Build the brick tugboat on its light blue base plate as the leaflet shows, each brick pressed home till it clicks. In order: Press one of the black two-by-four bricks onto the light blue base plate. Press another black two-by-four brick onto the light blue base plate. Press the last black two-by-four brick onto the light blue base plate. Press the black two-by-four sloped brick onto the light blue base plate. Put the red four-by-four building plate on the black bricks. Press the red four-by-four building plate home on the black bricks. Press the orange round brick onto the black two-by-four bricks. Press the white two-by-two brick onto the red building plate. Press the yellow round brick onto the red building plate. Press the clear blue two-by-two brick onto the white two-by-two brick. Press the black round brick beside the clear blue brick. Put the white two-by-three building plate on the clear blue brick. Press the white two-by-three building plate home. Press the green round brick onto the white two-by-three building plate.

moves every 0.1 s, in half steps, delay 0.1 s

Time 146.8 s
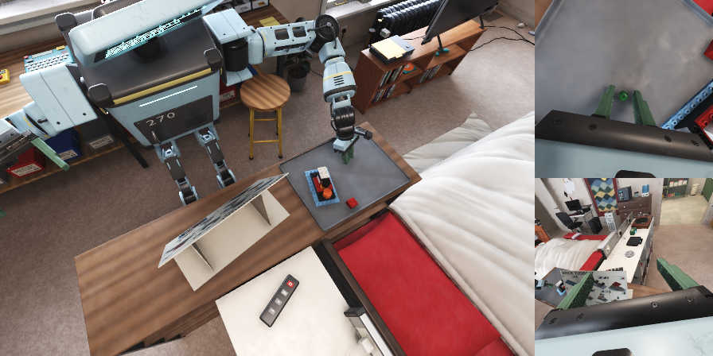C561 R395602300575534444441497419110e297635329 L589718392531591473435500424032e551632472

hold
L500500500
L499500501500500500468
hold
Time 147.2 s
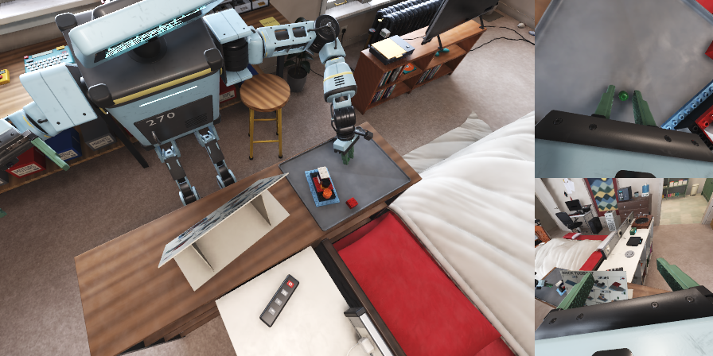C561 R395602300575534444441497419110e298635329 L589718392531592474435500424032e551632472

L500500500
hold
L500496500
L500476500
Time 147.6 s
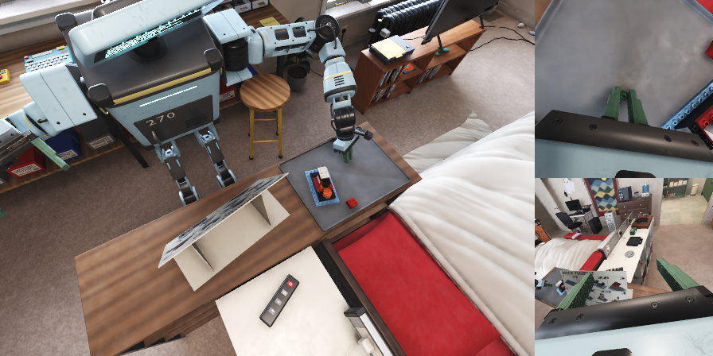C561 R395602300575534444441497419110e298636329 L589718392531592474435500424014e551632472

L500454500
L501430499500508500500
L496414496500518500500
L484408485500528500500
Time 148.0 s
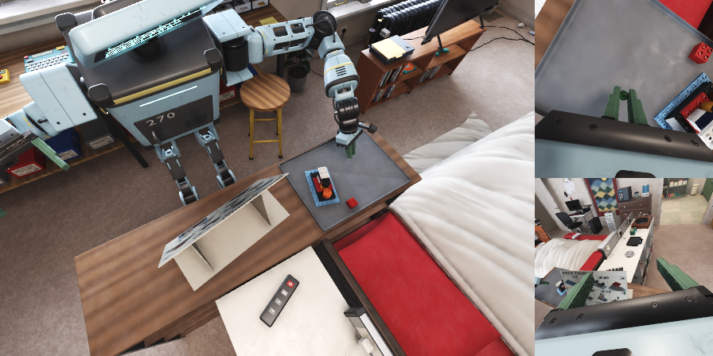C561 R395602300575534444441497419110e298636329 L589704392529591472430500428014e549631477

L466414472500536500500
L449438458500538500500
L436460449500538500500
L428476442499538501500
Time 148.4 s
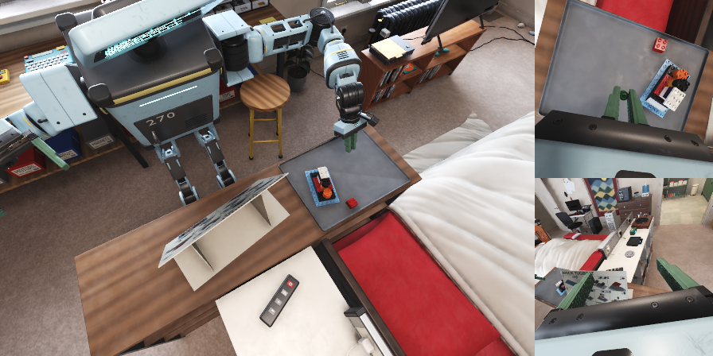C561 R395602300575534444441497419110e298636329 L580690385522591466415501447014e548630478

L426486439500536503500
L426494439501534501500e520490458
L428502442500530500500e521486454
L449516458499518501500e513490466
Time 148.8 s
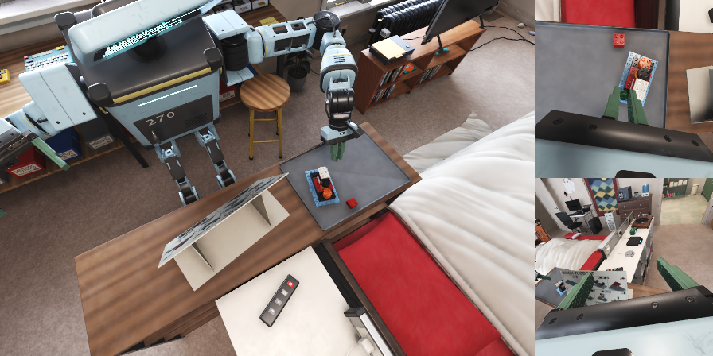C561 R395602300575534444441497419110e298636329 L564687372512592461404500472014e552629471

L471532478499508501500
L487530493500504500500
L496524499500502500500
L500514500
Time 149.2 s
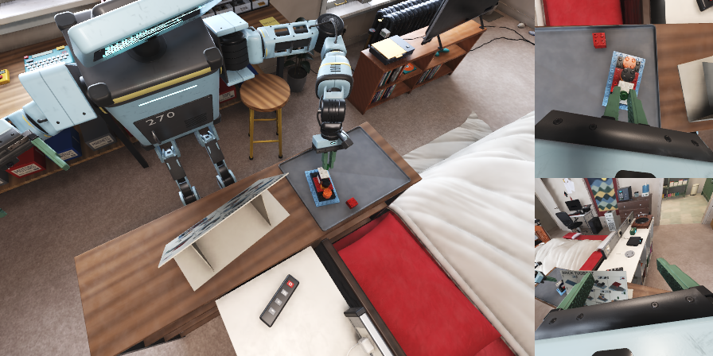C561 R395602300575534444441497419110e298636329 L558693367509591461402500478014e554628464

L500510500
hold
hold
hold
L503506500
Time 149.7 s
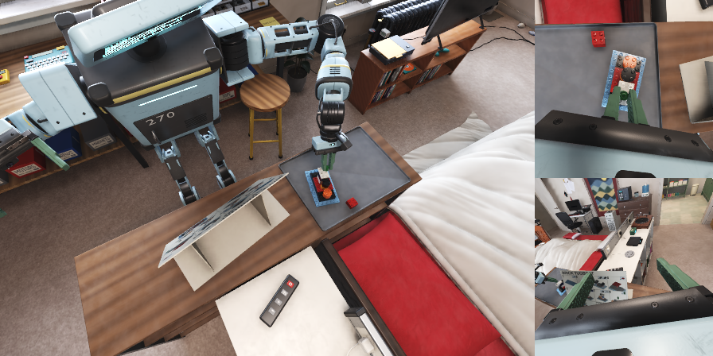C561 R395602300575534444441497419110e298636329 L558695367509591460402500478014e554628464

L504512501499500499500
L503516500
L500516500
L500512500
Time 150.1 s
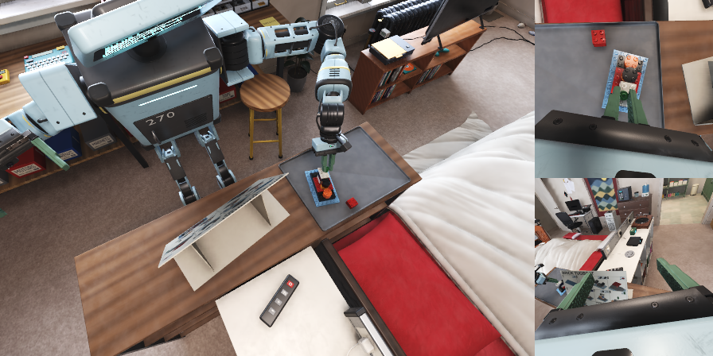C561 R395602300575534444441497419110e298636329 L559697367509591460402500478014e554629464

L501510501
L501512501
L501518501
L501522501
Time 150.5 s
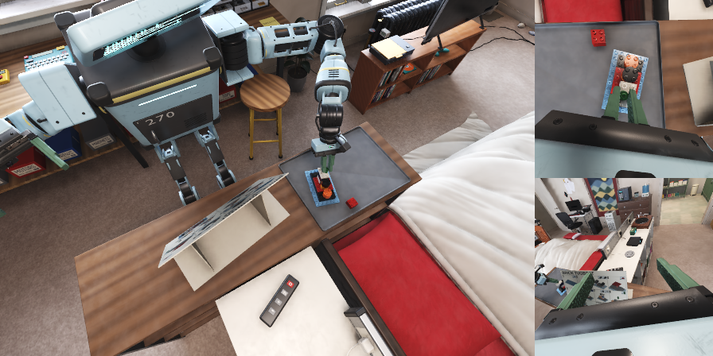C561 R395602300575534444441497419110e298636329 L559698367510591459402501478014e554629464

L501524501
L501526501
L501524501
L501520501
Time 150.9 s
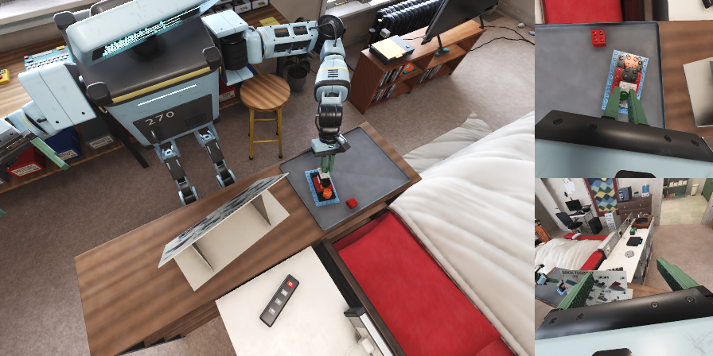C561 R395602300575534444441497419110e298636328 L559698367510590459402501478014e554629464

L501516501
hold
hold
L501506501
L501496501
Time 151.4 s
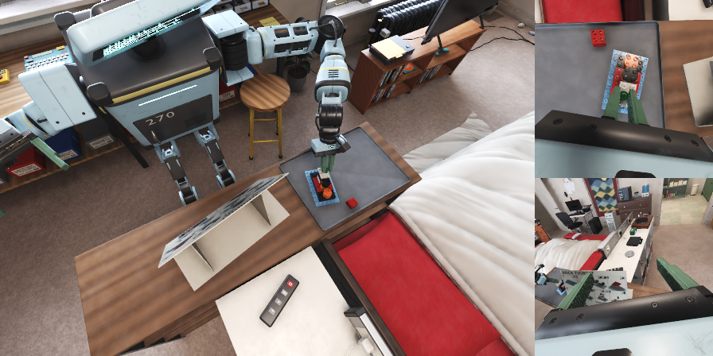C561 R395602300575534444441497419110e298636329 L559698367510591459402501478014e554629464

L501488501
L500482500
hold
L500500500
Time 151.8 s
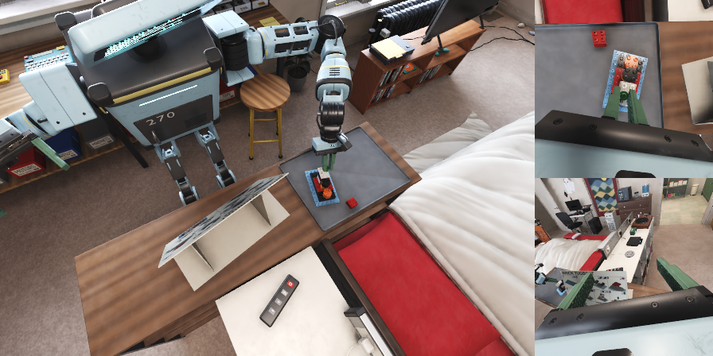C561 R395602300575534444441497419110e298636329 L559696367509591460402500478014e554629465

hold
hold
hold
L500504500
L501506499
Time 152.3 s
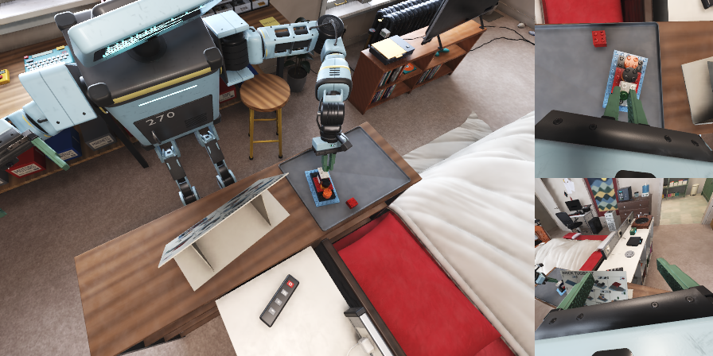C561 R395602300575534444441497419110e298636329 L559696367509591460402500478014e554629464

L501508499
L500508500
L500510503
L500510503
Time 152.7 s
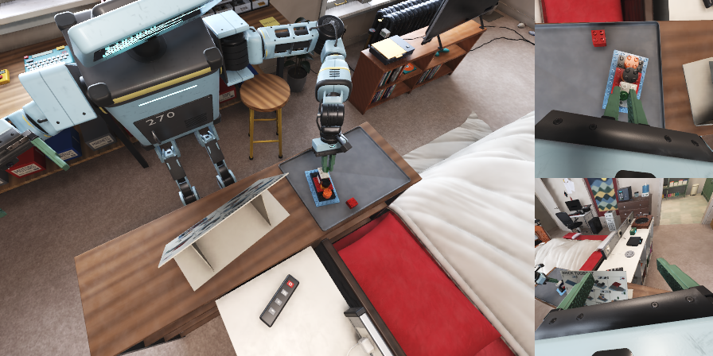C561 R395602300575534444441497419110e298636329 L559698367509591460402500478014e554629464

L500512500
L500516500
L500522500
L500524500
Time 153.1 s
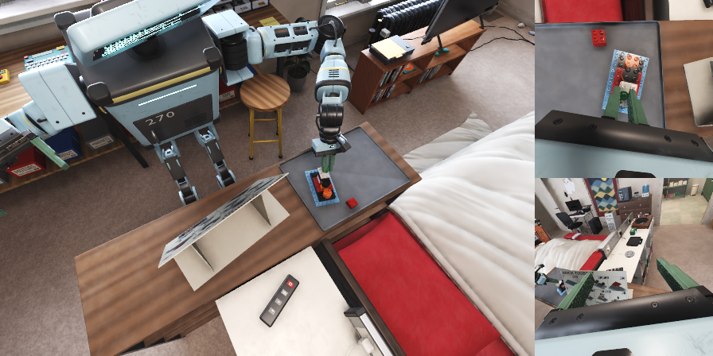C561 R395602300575534444441497419110e298636329 L559698367510591459402501478014e554629464

L500526500
L500524500
L500520500
L500516500
L500514500
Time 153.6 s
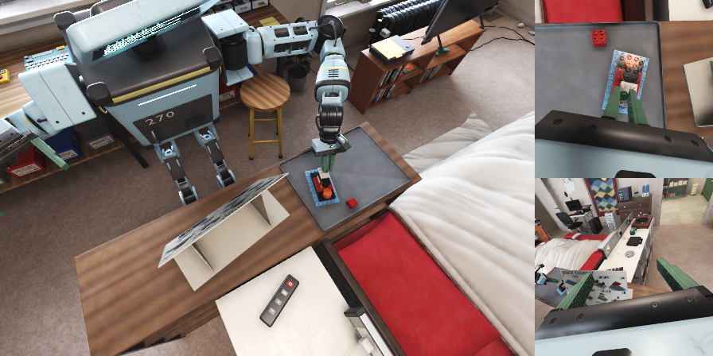C561 R395602300575534444441497419110e298636328 L559698367510591459402501478014e554629464

hold
hold
L500504500
L500496500
L500488500
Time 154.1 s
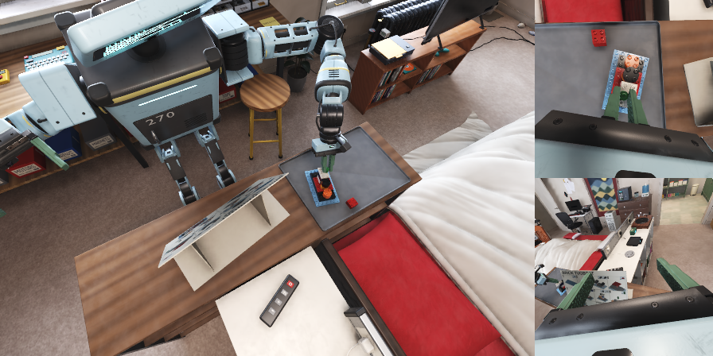C561 R395602300575534444441497419110e298636329 L559698367509591460402500478014e554629464

L500484500
hold
L499500499
hold
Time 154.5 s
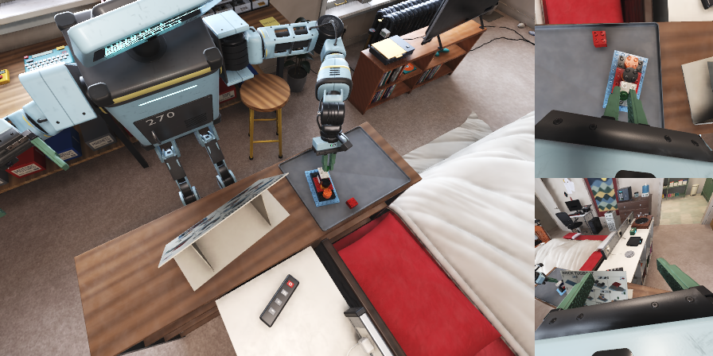C561 R395602300575534444441497419110e298636329 L559696368509591460402500478014e554629465

hold
L500502500
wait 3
L500502500
L500504500
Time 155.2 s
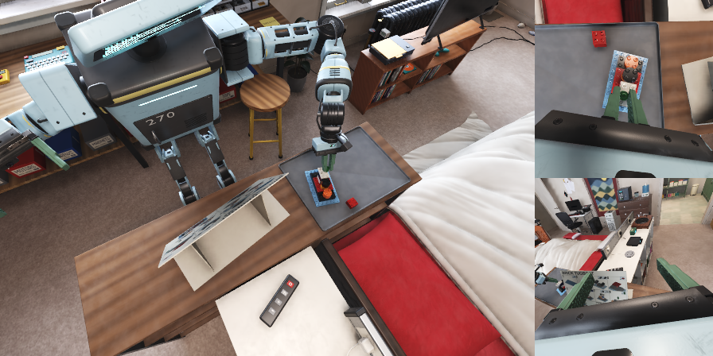C561 R395602300575534444441497419110e298636329 L559696367509591460402500478014e554629464

L500506500
L500508500
L499508501
L499508501
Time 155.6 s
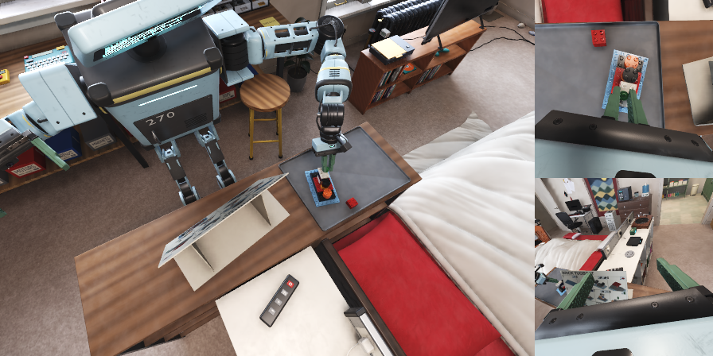C561 R395602300575534444441497419110e298636329 L559698367509591460402500478014e554629464

L500512500
L500516500
L500516500
L500516503
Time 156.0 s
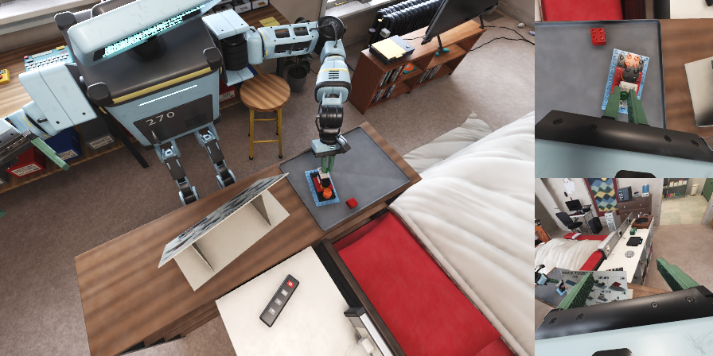C561 R395602300575534444441497419110e298636329 L559699367510591459402501478014e554630464

hold
hold
L501510501
L500506500
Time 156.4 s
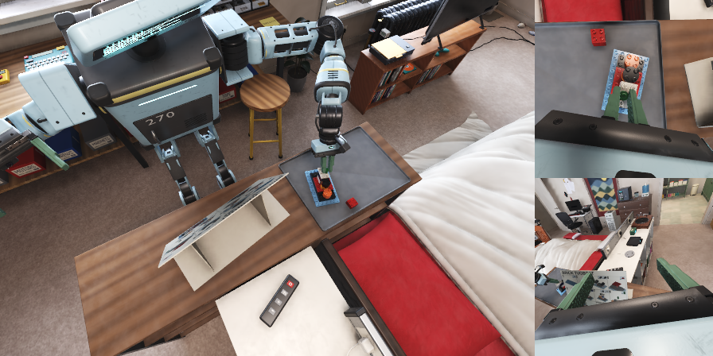C561 R395602300575534444441497419110e298636329 L559699367510591459402501478014e554630464

L500504500
hold
hold
L500504500501500501540
L500504500501500501540
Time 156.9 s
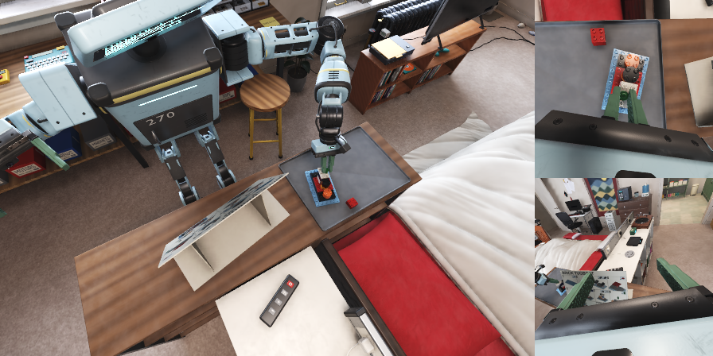C561 R395602300575534444441497419110e298636329 L559699367509591460402500478015e554630464

L500502500500500500540
L500500500500500500540
L499500501500500500532
L500500500
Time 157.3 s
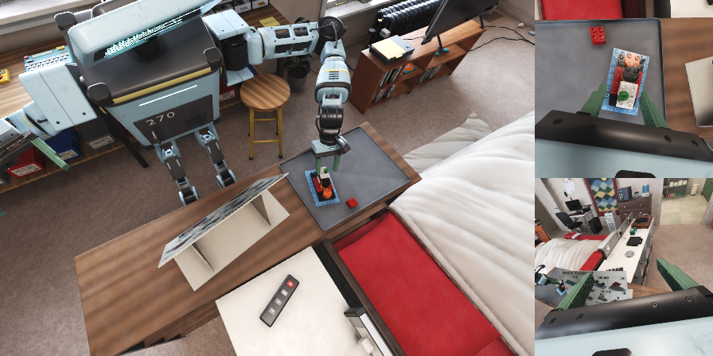C561 R395602300575534444441497419110e298636329 L559700367509591460402500478064e554630464

hold
hold
hold
hold
L501500493501500501500e504492487
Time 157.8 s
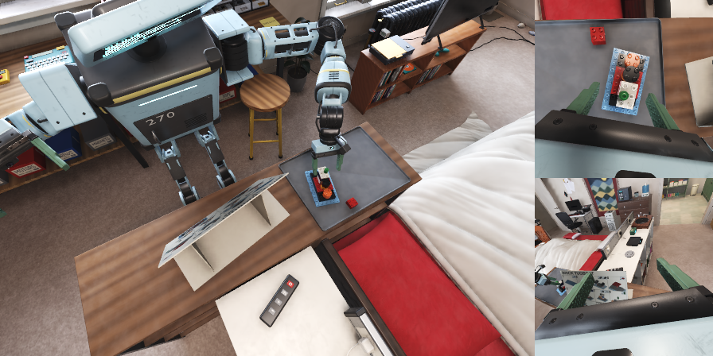C561 R395602300575534444441497419110e298636329 L559700367509591460402500478082e554630464

L502502480504500501500
L504502466511500502500
L505506456523500505500
L507510452530500506500
